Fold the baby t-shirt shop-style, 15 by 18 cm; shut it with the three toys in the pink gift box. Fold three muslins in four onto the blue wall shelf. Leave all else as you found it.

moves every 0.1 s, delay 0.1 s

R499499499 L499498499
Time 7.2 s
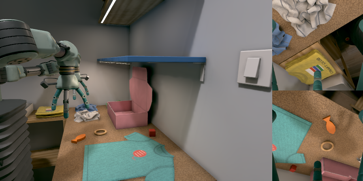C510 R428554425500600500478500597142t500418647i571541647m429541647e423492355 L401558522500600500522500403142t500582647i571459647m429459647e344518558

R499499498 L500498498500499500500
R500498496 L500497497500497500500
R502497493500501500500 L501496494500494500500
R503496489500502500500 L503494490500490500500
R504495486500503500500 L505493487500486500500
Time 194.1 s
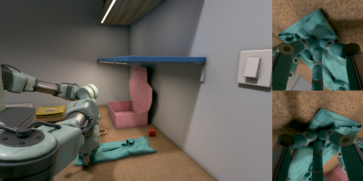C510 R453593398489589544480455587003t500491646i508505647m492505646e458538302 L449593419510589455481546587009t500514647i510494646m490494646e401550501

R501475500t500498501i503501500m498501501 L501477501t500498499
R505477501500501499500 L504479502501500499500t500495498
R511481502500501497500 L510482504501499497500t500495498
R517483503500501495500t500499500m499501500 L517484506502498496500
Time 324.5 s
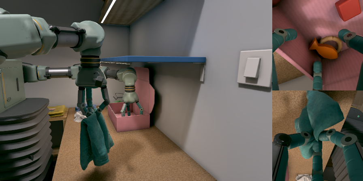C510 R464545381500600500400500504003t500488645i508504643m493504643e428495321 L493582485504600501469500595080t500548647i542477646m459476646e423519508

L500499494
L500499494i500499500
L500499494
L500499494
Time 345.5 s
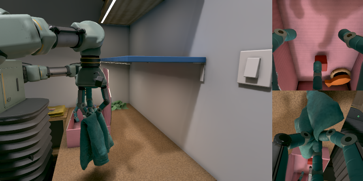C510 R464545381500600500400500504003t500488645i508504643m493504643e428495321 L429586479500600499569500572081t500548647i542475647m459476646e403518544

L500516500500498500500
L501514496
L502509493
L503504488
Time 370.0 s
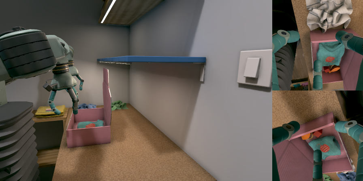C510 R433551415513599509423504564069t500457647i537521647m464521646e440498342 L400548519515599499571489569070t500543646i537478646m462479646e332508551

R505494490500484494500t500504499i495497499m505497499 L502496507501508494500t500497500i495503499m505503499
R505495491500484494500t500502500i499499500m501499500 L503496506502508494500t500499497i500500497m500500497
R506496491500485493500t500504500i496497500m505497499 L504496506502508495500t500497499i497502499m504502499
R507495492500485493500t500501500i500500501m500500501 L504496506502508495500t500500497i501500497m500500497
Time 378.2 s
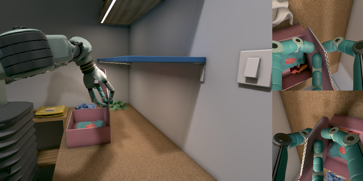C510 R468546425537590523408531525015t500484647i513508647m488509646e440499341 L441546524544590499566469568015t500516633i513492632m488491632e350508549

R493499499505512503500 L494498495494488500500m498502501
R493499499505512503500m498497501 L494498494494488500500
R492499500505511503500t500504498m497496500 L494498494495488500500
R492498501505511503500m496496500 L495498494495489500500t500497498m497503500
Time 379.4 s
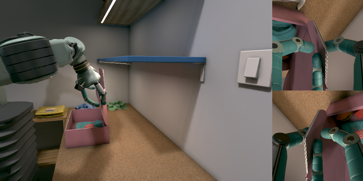C510 R461546426537590523426514566015t500482648i513508647m488507646e441502343 L436546520544590499530487594015t500517633i513492632m488492632e348509549

Rm493498502 L499498496499497500500t500494497
R498499500500501500500 L499498497t500494497
hold
R499499500500500500500
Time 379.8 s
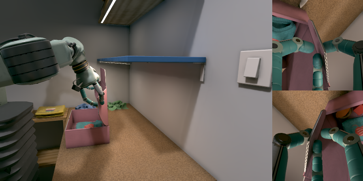C510 R460546427537590523429511570015t500485647i513508647m486507647e441502344 L435546519544590499525489596015t500515633i513492632m486492632e348510549

Lt500495497
hold
R498499500501501500500m495498501 L499498497500498500500m497503501
R497499500501503501500m496498501 L497498496499497500500
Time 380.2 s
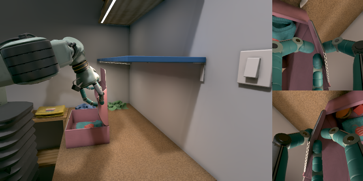C510 R460546427537590523430511570015t500485647i513508647m486508647e441502344 L435546519544590499525489596015t500515633i513492632m486492633e348510549

R495499501502504501500 L496498494498495500500
R494498501503505501500 L496499493497494500500
R493498501503506502500 L496498493497493500500
R494498501503507502500m498498501 L495498493497493500500m498503501
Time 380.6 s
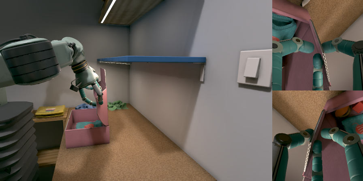C510 R459546427537590523433509574015t500486646i513508647m485508647e441503344 L434546517544590499520492598014t500514632i513492632m486493633e348510549

R494499502503508502500m498498500 L495498493497492500500
R494499502503508502500t500505497m499498500 L496499493496492500500
R494499502504508502500 L497498492496491500500m499502500
R494498502504509502500t500504498m500498500 L497498492495491500500t500497498
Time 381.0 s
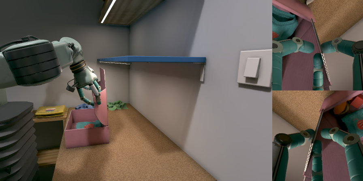C510 R457546428537590523441504580014t500487646i513508647m485508647e442503345 L433546515544590499510496599014t500514632i513492632m486493633e348510549

R494498503504510503500 L498498492495490500500e503497499
R494498504505511503500 L498499492495489500500m500502499
R495499505505511503500t500504498m501498499 L499498492495489500500t500498498
R495499505505510502500 L499498492495489500500
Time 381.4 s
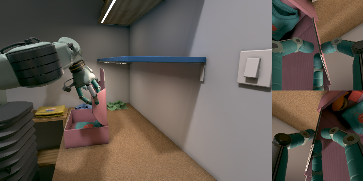C510 R455546430537590523452497588014t500486646i513508647m485507648e442504347 L432546513544590499496503600014t500514632i513492632m486493633e348509549

R496499505504510502500t500503499 L499498492495490500500t500498499m501501499
R496498505504510503500m501498499 L499498492495490500500t500498499
R497498506505511503500t500502499 L500498492495490500500
R497499506505511503500m501499499 L501499492495489500500
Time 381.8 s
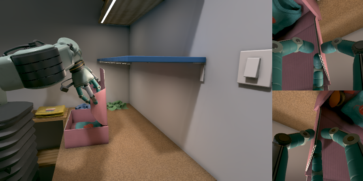C510 R454546432537590523465491593014t500486646i513508647m486507647e443505350 L432546510544590499483510598014t500514632i513492632m486493633e349509549

R498499506505510502500 L501499492495489500500t500499499m501500499
R498499506504510502500t500502499 L501499492495490500500
R498499506504510502500m501500500 L501499492495490500500t500499500
R498499506504510503500t500502500 L502499492496491500500
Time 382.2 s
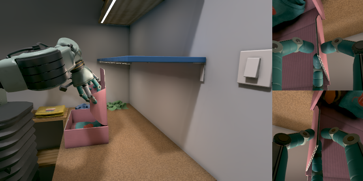C510 R453546434537590523480483597014t500486646i513508647m487506646e443507354 L433546508544590499468517593014t500514631i513492632m487493632e352510548

R498499506504509503500m500501500 L502499492496491500500m500499500
R498499506504509502500 L502499492496491500500t500499500
R498499506504509502500 L502499493495490500500
R499499506504509502500 L502499493495490500500t500500501
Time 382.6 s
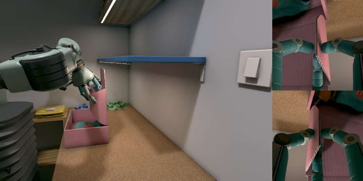C510 R452545437537590523491479597013t500486647i513508647m487507646e443508356 L433546505544590499458521588014t500514632i513492632m487493632e354510548

R499499506504509503500 L503498493495491500500
R500500506504509502500t500501500 L503498493496491500500
R500500505504509502500 L504498494496491500500
R500499505504509502500 L503499494496491500500
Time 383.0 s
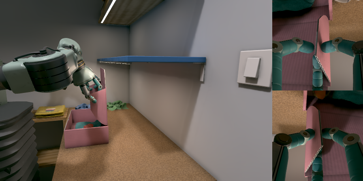C510 R452546440537590523505473596014t500486647i513508647m487507646e443509359 L435545503544590499446527579014t500515633i513492632m487492632e357510547

R500499505504508502500t500501499 L504499494496492500500
R501499506504508502500 L504499493496492500500
R501499505503508502500 L504499494496493500500
R501499504503506502500 L503499495497494500500
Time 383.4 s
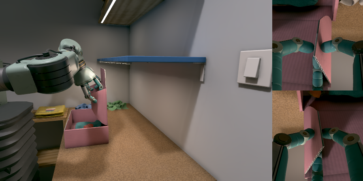C510 R453546442537590523516469594014t500485647i513508647m487507646e443510361 L436546501544590499438531572014t500515633i513492632m487492632e359510546

R500499502502504501500 L502499497498496500500t500499499
hold
hold
R499499499500498499500 L499498499501501500500
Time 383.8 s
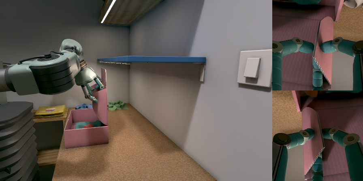C510 R453546443537590523522467592014t500485647i513508647m487507646e443511363 L437546501544590499434533567014t500515633i513492632m487492632e360511546

R499499498499496499500 L498498499502503500500
R498499496497493498500 L497498500504507500500
R498498494496491498500 L495498502505510500500
R497498493496489497500 L495498503505511500500
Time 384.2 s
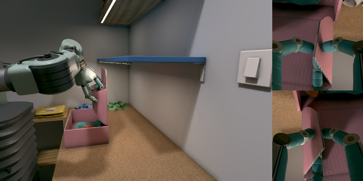C510 R453546442537590523517469593014t500485646i513508647m487507646e443511362 L437546501543590499437531571014t500515633i513492632m487492632e360510546

R498498493496489497500 L495498503505511499500
R498499493495488497500 L495499503506512499500
R499499493495488497500 L495499503506512500500
R498499493495488497500 L496499503506512500500
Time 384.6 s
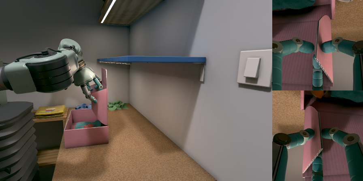C510 R453546440537590523502474597014t500485646i513508647m487507646e443509359 L435546502544590499449526582014t500515633i513492632m487492632e357510547

R499499493495488497500 L496498503506511500500
R499498494495489497500 L496498504506511500500
R499498494496489497500 L496498504505511500500
R499498495497491497500 L497498503504509500500
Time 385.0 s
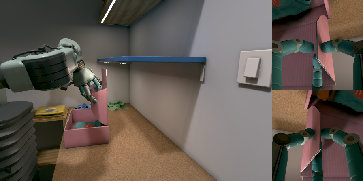C510 R452546438537590523484482597014t500485646i513508647m487507646e443507356 L434546504544590499464519591014t500515633i513492632m487492632e355510548

R499499495498494498500 L498498501503506500500
hold
hold
hold
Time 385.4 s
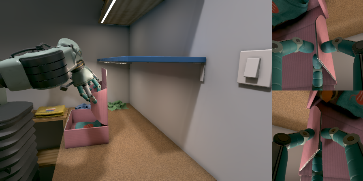C510 R452546437537590523477485596014t500485646i513508647m487507646e443507355 L433545505543590499470516594014t500515633i513492632m487492632e354510548

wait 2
R499498500 L499499498
R498498501t500501500 L499498497500499499500
R497498502501502499500t500499500i501500500m499501501 L499498495500499498500t500500499i501500500m499500500
R496498503502503498500 L499498494500498498500e502497499
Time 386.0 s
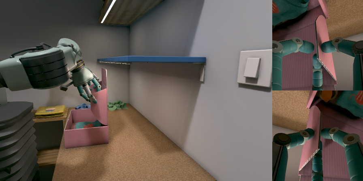C510 R452546437537590523477485596014t500485647i513508647m487507646e443506356 L433545505544590499470516594014t500515633i513492632m487492632e354510548

R495498504502503498500m499501500 L499498493500497497500t500500499
R496498504502503498500t500501499i501501500m499501500 L499497492500497497500t500501499i501499500m499499500
R496498505502503498500t500501499 L500497492499497497500
R496498505502503498500 L500497492499498497500
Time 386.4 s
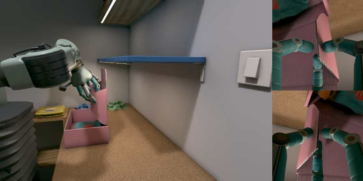C510 R451545439541588524481483597018t500482647i514508647m486508647e443506358 L434545503547588500467517593017t500517632i514492632m486492632e354509548

R496497505502502497500t500501499i502501500m498501500 L500497492500498497500t500501499i502499500m498499500
R496498505502502497500 L500497492500497497500
R497498505503503497500 L500498492500497497500
R498498505503503497500 L501498492499497496500
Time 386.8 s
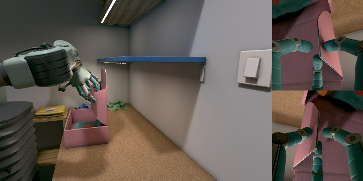C510 R450545441544586525483481597021t500481647i516509647m484509647e443506360 L434545501551586501465519591022t500520632i516491632m484491632e355509547

R498498505503503497500t500500499i501501500m499501500 L501499493499497496500t500500499i501499500m499499500
R498498506502502497500 L501499493500497496500
R498499506502503497500t500501498 L502498493500497496500t500499500
R498499505502503497500t500501498i502501500m498501500 L502498493500498496500t500499500i502499500m498499500
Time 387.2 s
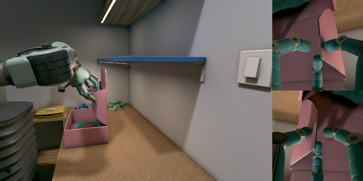C510 R450545444549584526486478597024t500479647i517510647m483510647e442506362 L435545498555584503462522590024t500521632i517490632m483490632e356510547

R498499505503503497500 L502498493500498496500t500499500
R498498505503502496500 L502499493500498496500
R499498506503502496500 L503499492500498496500t500499499
R499498505502502496500t500502500m499500500 L503498492500498496500t500500499
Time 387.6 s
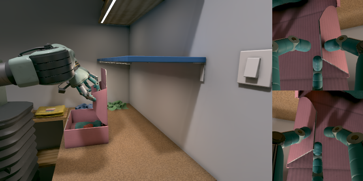C510 R450544446553580526489476596027t500478646i518511647m482511647e442506365 L436545496559581504461524589027t500522633i518489633m482489632e357510547

R500499505502502497500 L503498493500498496500i501500500m499500500
R500499505502502497500 L503498494500498496500
R500499506502502496500t500501500i501501500m499501500 L503499494500498496500t500500499
R500499505 L503499494500498496500m499499500
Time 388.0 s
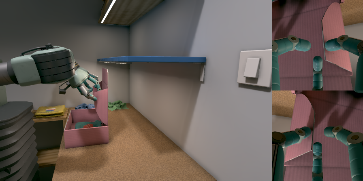C510 R450544449558577527490474596028t500478646i519511647m481511647e442505368 L438544494563577506460526588028t500523632i519489633m481489632e359511546

R500499503501501497500 L502499495501499497500
Lt500499500
R499499500501500499500 L500498498
hold
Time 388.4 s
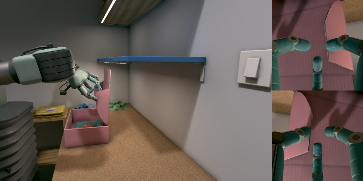C510 R450544450560575527491473596029t500477647i519512647m480511647e441505370 L439544493565575507459527587030t500523632i519489633m480489632e361511546

hold
Lt500498500
R499498497 L498499499
R498499495 L496499501
R497499494 L494499502
